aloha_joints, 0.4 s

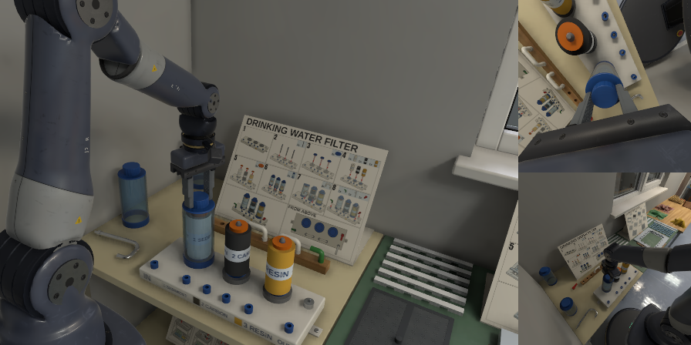R joints -1 22 99 0 60 105, 441 9 199, 0 0 -100, -97 24 0, 43. Torso joints 465. Base. Camera -217 -490 686, 79 42 -45, 50 -87 6
[-0.022, 0.381, 1.724, -0.002, 1.042, 1.834, 0.39, 0.465, 0.000, 0.000, 0.000]

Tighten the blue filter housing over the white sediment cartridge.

[-0.023, 0.377, 1.730, -0.005, 1.032, 2.275, 0.30, 0.465, 0.000, 0.000, 0.000]
